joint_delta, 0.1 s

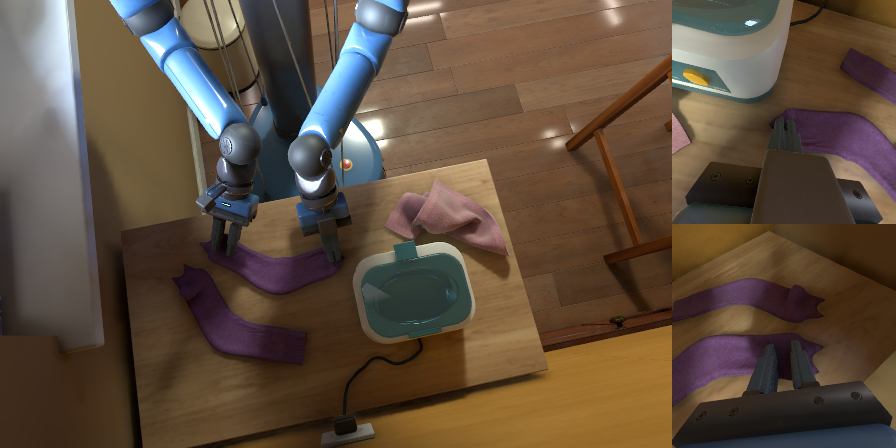R joints -24 -16 109 -44 -65 -116, 457 -199 202, 66 -39 -64, -50 -86 0, 22. L joints -36 0 98 -28 -66 44, 517 16 208, 67 4 -74, 6 -100 0, 3. Torso joints 833. Base. Camera 678 -6 1151, -23 4 -97, 20 98 0

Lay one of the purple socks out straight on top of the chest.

R469512489472436568500 L500500500500500500498 B500500500
